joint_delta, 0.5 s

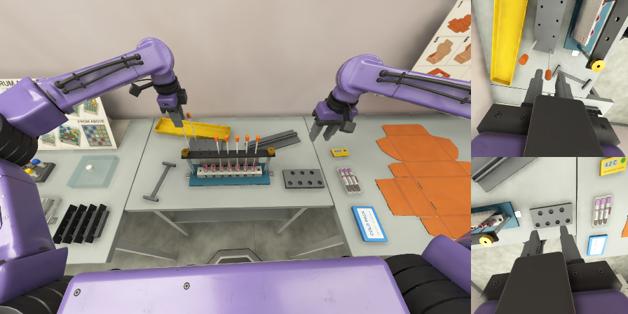R joints 140 57 41 108 -39 -95 66, 478 -297 222, 0 0 -100, 0 -100 0, 37. L joints 109 35 74 82 -40 -107 -12, 569 171 225, 0 0 -100, -100 2 0, 25. Torso joints 805. Base. Head -3 56. Camera 121 -4 649, 56 -3 -83, -5 -100 0

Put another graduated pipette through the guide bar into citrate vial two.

R500500500501500500500500 L485503492509475528491500 B500500500 E500500
